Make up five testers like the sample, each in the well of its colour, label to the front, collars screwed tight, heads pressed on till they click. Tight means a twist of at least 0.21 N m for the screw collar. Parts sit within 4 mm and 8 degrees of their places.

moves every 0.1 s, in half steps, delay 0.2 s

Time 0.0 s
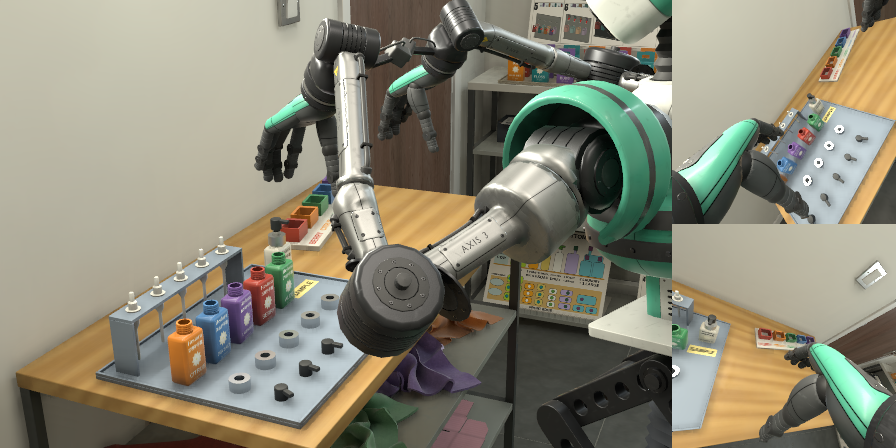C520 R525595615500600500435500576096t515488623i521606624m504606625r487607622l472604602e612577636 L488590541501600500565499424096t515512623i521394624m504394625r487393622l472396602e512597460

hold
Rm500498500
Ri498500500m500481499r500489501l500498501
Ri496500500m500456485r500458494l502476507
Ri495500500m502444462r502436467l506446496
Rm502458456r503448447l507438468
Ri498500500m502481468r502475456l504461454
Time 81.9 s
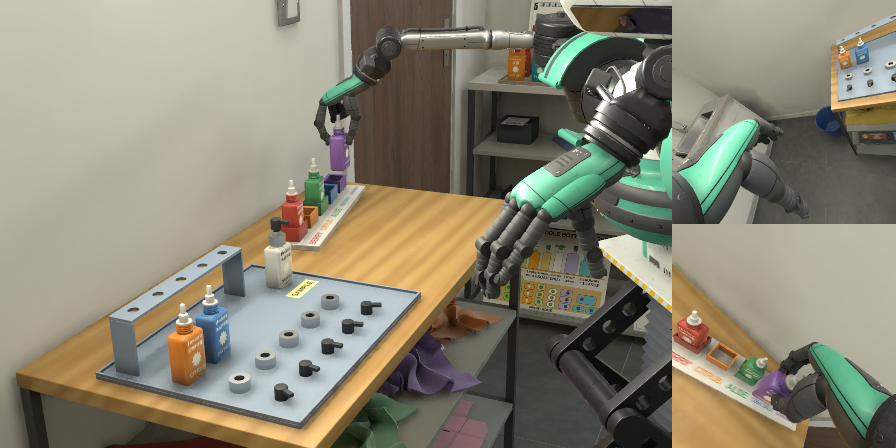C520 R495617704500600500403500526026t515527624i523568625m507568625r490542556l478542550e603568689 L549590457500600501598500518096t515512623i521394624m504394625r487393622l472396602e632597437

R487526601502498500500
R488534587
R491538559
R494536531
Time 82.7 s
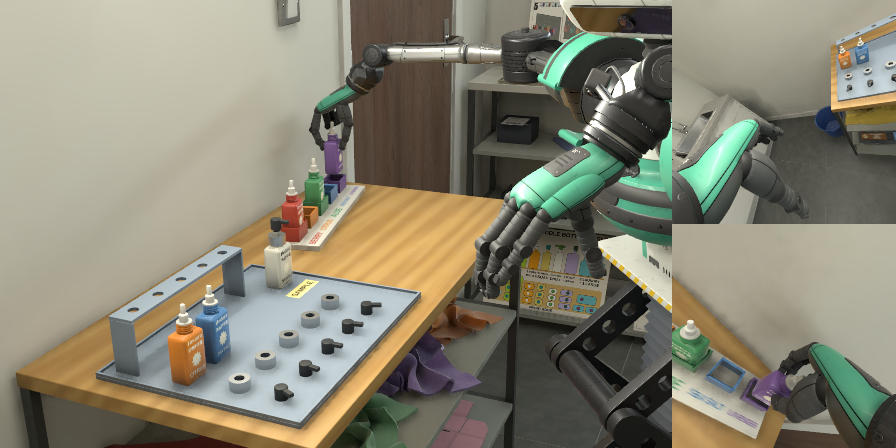C520 R491628733500600500403500525026t515527624i523568625m507568625r490542556l478542550e588575687 L549590457500600501598499518096t515512623i521394624m504394625r487393622l472396602e632597437

hold
hold
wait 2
R500512498
R498526498500498500500
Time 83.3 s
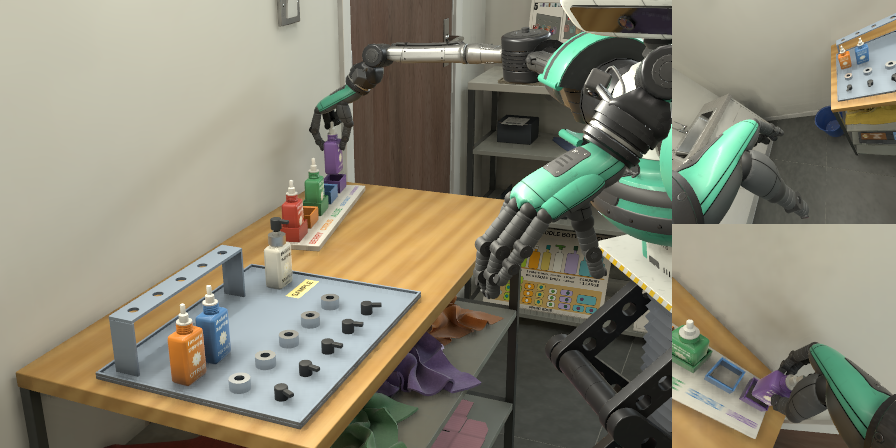C520 R491628733500600500403500525026t515527624i523568625m507568625r490542556l478542550e588575687 L549590457500600501598499518096t515512623i521394624m504394625r487393622l472396602e632597437

R498532498
R500532500
R502532500
R500528498
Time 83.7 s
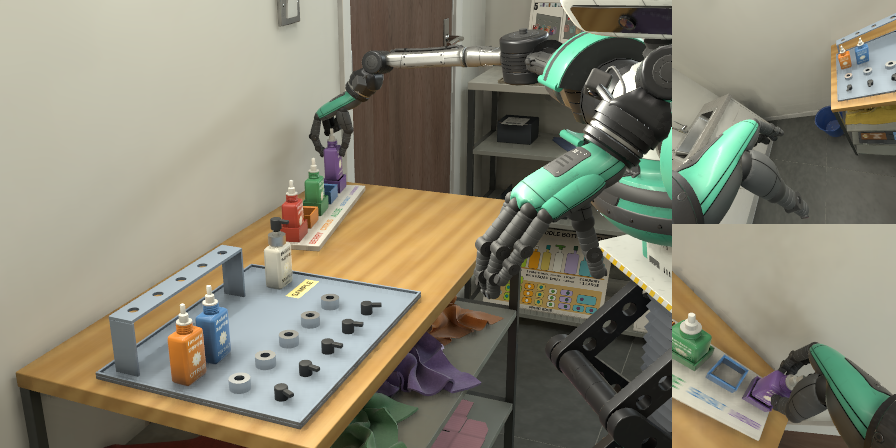C520 R490632733500600500403500524026t515527624i523568625m507568625r490542556l478542550e587575687 L549590457500600501598499518096t515512623i521394624m504394625r487393622l472396602e632597437

R500516500
hold
hold
hold
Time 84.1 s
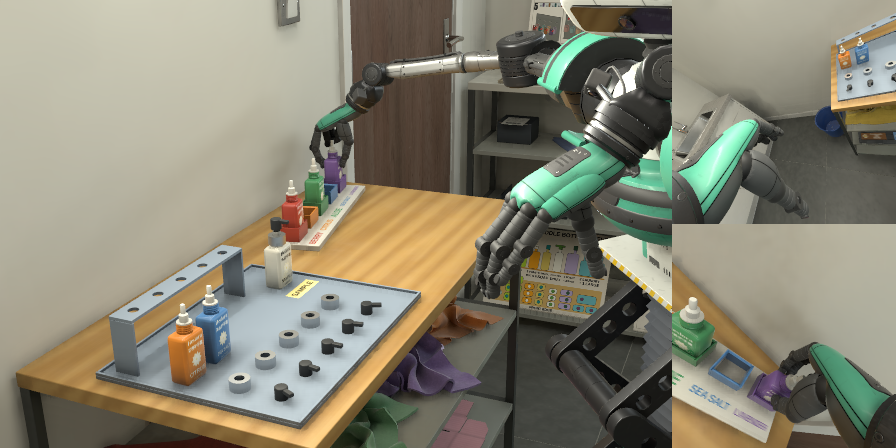C520 R490638732500600500403500524026t515527624i523568625m507568625r490542556l478542550e586576687 L549590457500600501598499518096t515512623i521394624m504394625r487393622l472396602e632597437

Rt501516496i500492498m499491497
R502500500t499500500i500499500m500499500
Rt500499500i500501500m500501500
R500496500t500499500i499502500m500502500
R500486500t500499500i500503500m500502500
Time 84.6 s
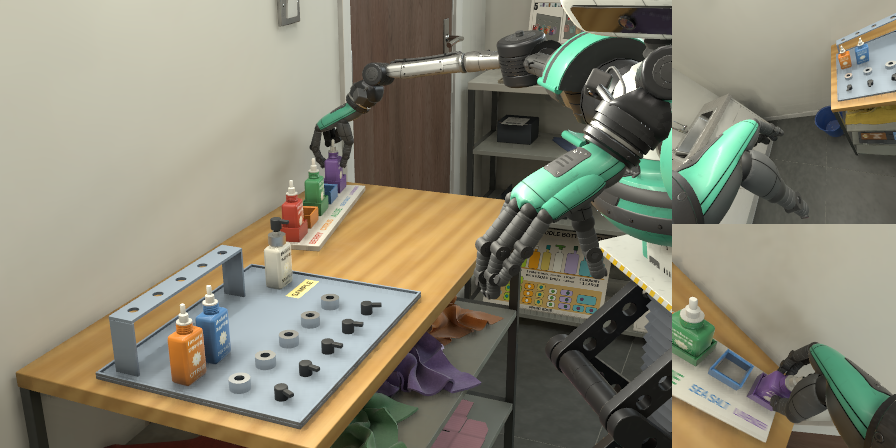C520 R491638732500600500403500524028t515525625i524568625m507568625r490542556l478542550e586576687 L549590457500600501598499518096t515512623i521394624m504394625r487393622l472396602e632597437

R500470500t500498500i500503500m500503500
R500450500t500491499i500508500m500508500r500500503l500498503
R498436500t500493500i500506500m500506500r500499504l500499503
R500430500i500503500r500497505l501498506
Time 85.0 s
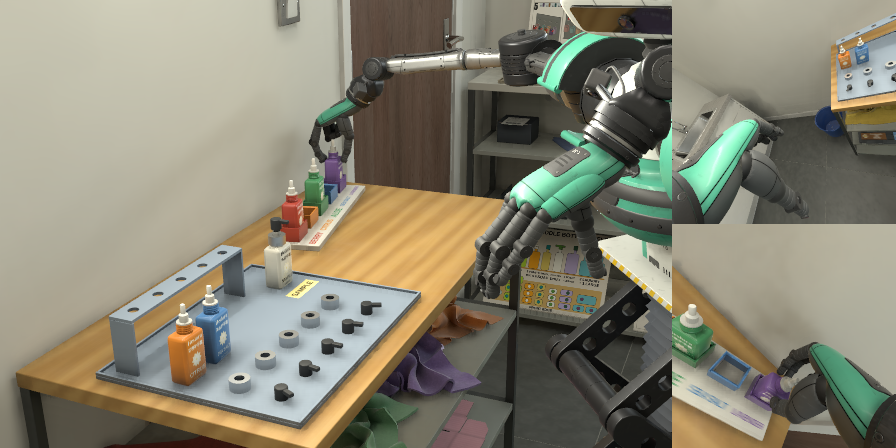C520 R491634733500600501403500524033t515523625i524572625m507572625r490542556l478542550e587576687 L549590457500600501598499518096t515512623i521394624m504394625r487393622l472396602e632597437

R500430500r500499506l501499503
R500444500l501498503
R500462500r500501503l500499503
R500480500r500500502
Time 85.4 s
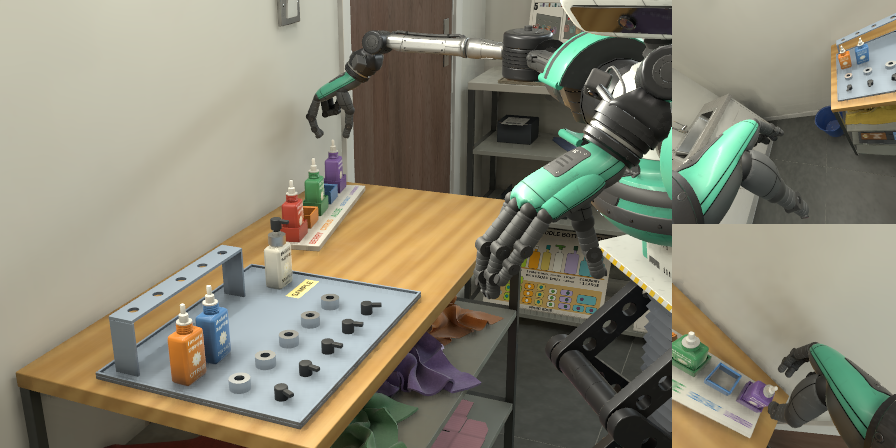C520 R491619733500600500403500524045t515516625i524576625m507577625r490540563l479540556e588574688 L549590457500600501598499518096t515512623i521394624m504394625r487393622l472396602e632597437

hold
Rl500500501
Rr500500501
B501501500
B505508500
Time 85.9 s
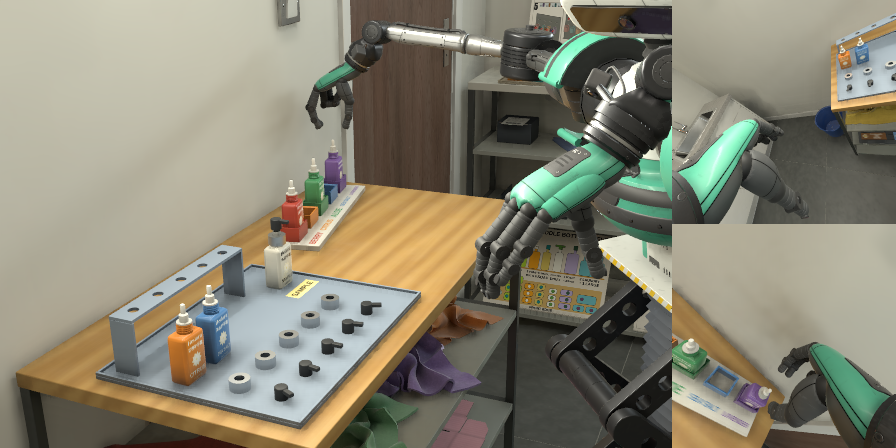C520 R491616733500600500403500524045t515516625i524576625m507577625r490540565l478539559e587574687 L549590457500600501598499518096t515512623i521394624m504394625r487393622l472396602e632597437

B513520499
B520530499
B522532499
B517526499
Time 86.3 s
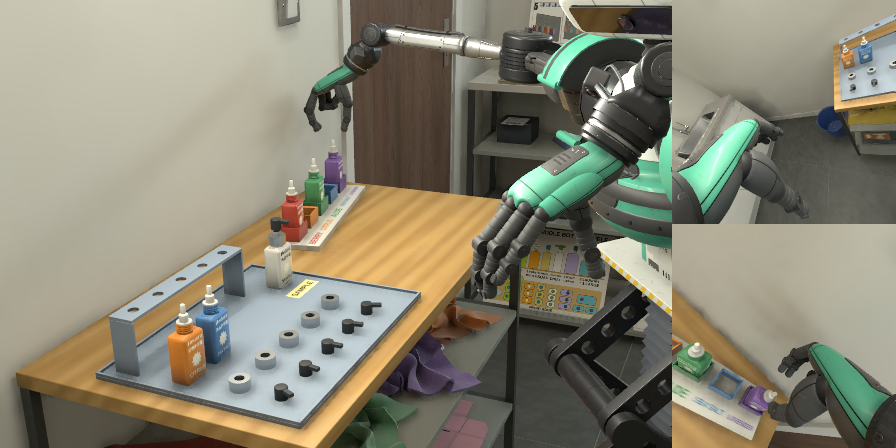C520 R489617728500600500403500524045t515516625i524576625m507577625r490540566l478539559e586574683 L547589453500600500598500517096t515512623i521394624m504394625r487393622l472396602e630597433

B508513499
hold
hold
hold
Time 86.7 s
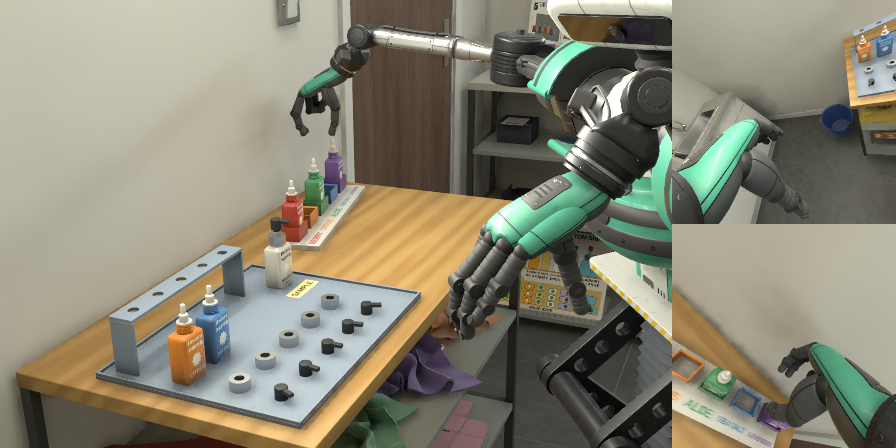C520 R484615716500600501403500524045t515516625i524576625m507577625r490540566l478539559e581574672 L541591440501600502598499517096t515512623i521394624m504394625r487393622l472396602e625597421

hold
hold
hold
hold
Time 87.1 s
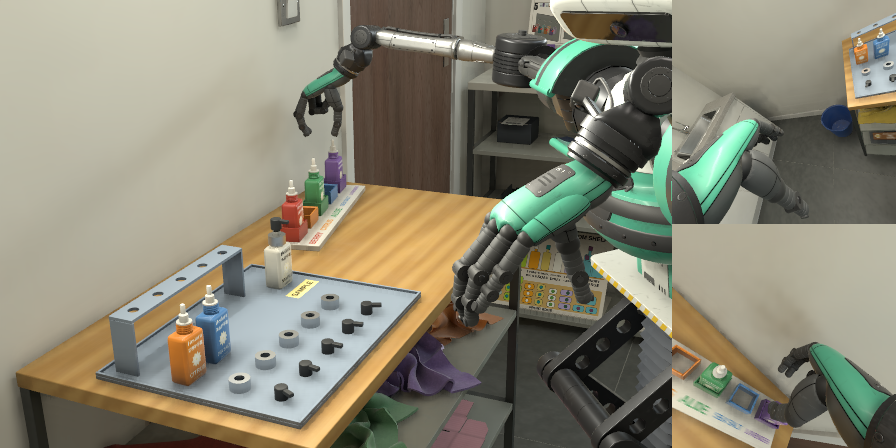C520 R484616717500600500403500524045t515516625i524576625m507577625r490540566l478539559e581574672 L542590442500600501598499517096t515512623i521394624m504394625r487393622l472396602e625597422

hold
R500500500
hold
R498494489
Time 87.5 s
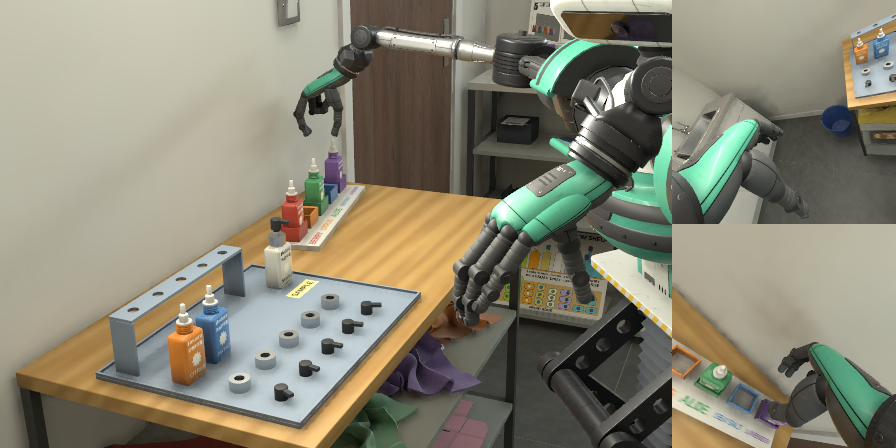C520 R485616718500600500403500524045t515516625i524576625m507577625r490540566l478539559e581574672 L542590443500600501599500517096t515512623i521394624m504394625r487393622l472396602e625597422

R496490477
R492488454
R485486426500502500500
R481488405
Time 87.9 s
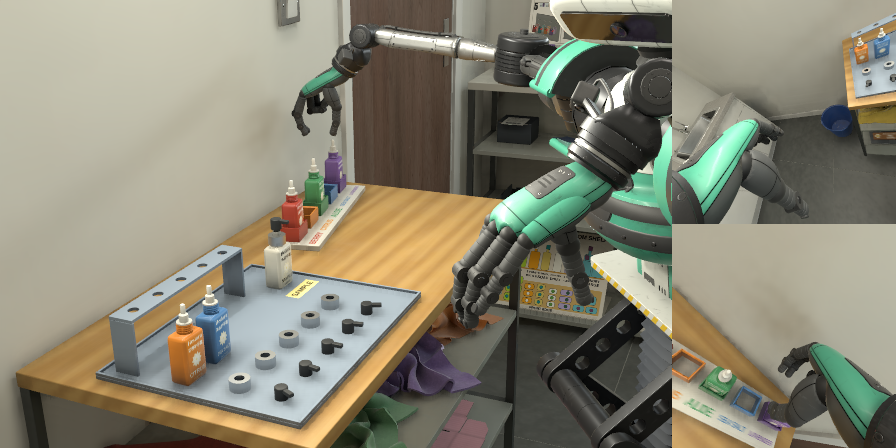C520 R484615714500600501403500524045t515516625i524576625m507577625r490540566l478539559e582573672 L542590442500600501599499517096t515512623i521394624m504394625r487393622l472396602e625597422

R479496396500502500500
R479502392
R479502392498502500500
R479502392498502500500
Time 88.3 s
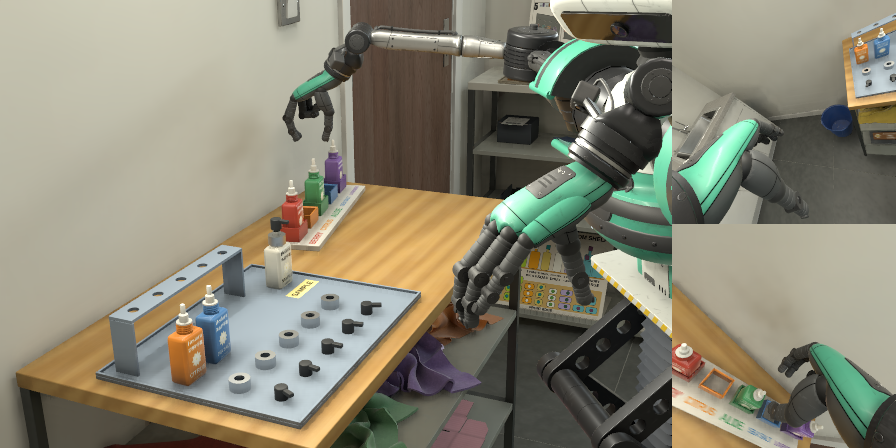C520 R480613694500600501403500526045t515516625i524576625m507577625r490540566l478539559e586571673 L542590442500600501598499517096t515512623i521394624m504394625r487393622l472396602e625597422

R477502392498502500500
R477502392500502500500
R477502392500502500500
R479502392498504500500
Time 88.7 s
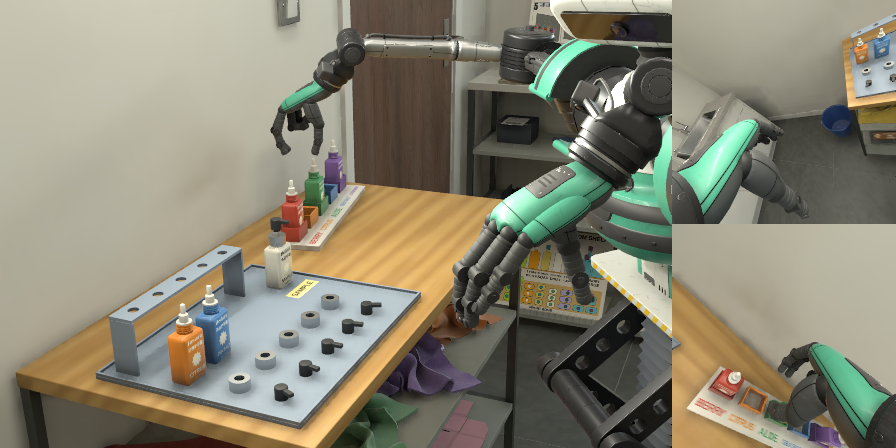C520 R476613671500600501404500528045t515516625i524576625m507577625r490540566l478539559e585572673 L542590442500600501599499517096t515512623i521394624m504394625r487393622l472396602e625597422

R479502392
R479502394500502500500
R479502392500502500500
R479502392500502500500e436522474
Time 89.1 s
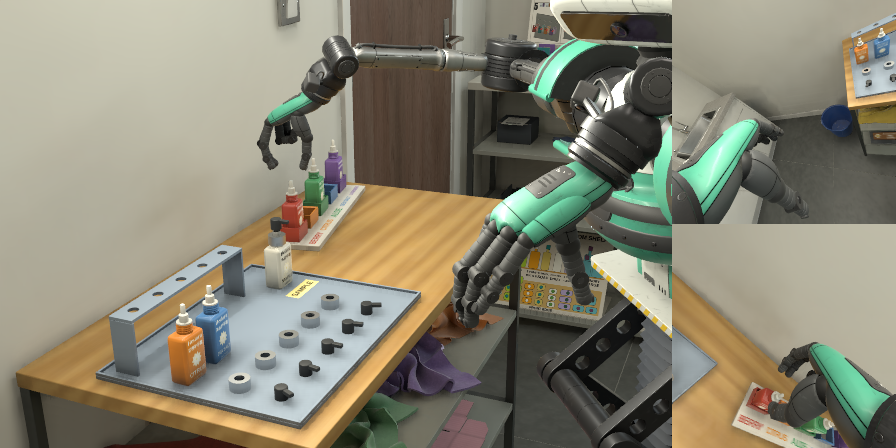C520 R471614648500600500405500530045t515516625i524576625m507577625r490540566l478539559e576576671 L542590442500600501599499517096t515512623i521394624m504394625r487393622l472396602e625597422

R477502392500504500500e431520467
R477500392e428520460
R479504392500502500500e427520454
R479504392500502500500
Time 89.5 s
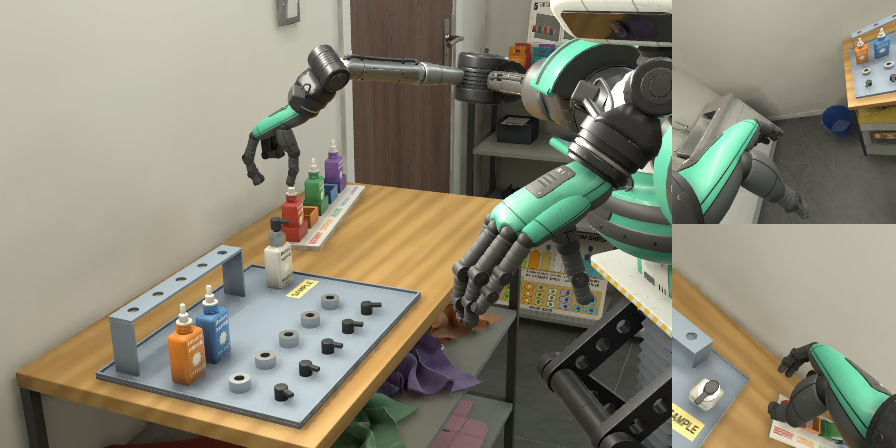C520 R467614625500600500405500532045t515516625i524576625m507577625r490540566l478539559e563581665 L542590442500600501598500517096t515512623i521394624m504394625r487393622l472396602e625597422

R479502392500502500500
R479502392500504500500
R479500394
R479502392500502500500
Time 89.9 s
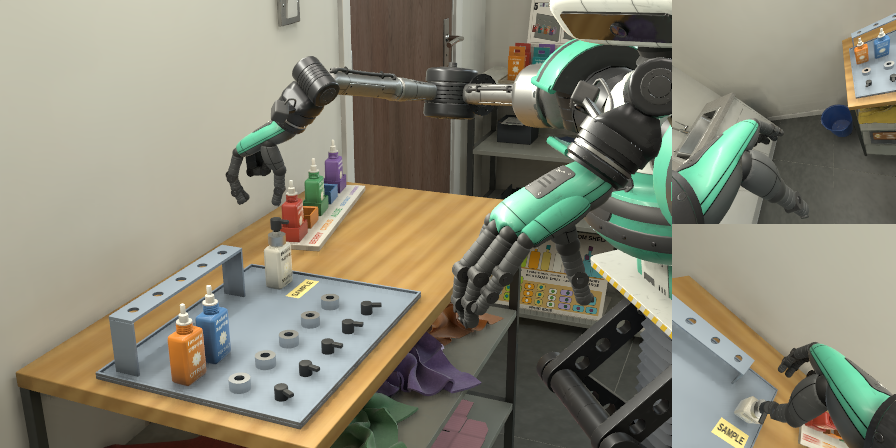C520 R462615602500600500406500534045t515516625i524576625m507577625r490540566l478539559e548585655 L542590442500600501598499517096t515512623i521394624m504394625r487393622l472396602e625597422

R479502392500502500500e444502420
R479502392500502500500e450496418
R479502394500502502500
R479502392500502502500
